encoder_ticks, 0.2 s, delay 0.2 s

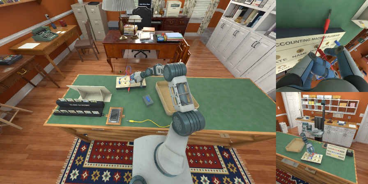R joints 29 -44 52 82 -34 9 -31, 716 246 92, 33 66 -67, 31 60 74, 0, tips 0 20 130, 22 0 158, 0 -19 96, -22 0 158. Torso joints 581. Base. Head 1 51. Camera 16 165 753, 63 2 -77, 2 -100 0
2383,1547,2640,2978,1656,2146,1691,0,0,20,130,22,0,158,0,-19,96,-22,0,158,581,0,0,2048,2064,2626

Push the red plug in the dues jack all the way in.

2373,1550,2629,2971,1657,2158,1702,0,0,26,125,21,0,159,0,-23,97,-22,0,158,581,0,0,2048,2063,2626
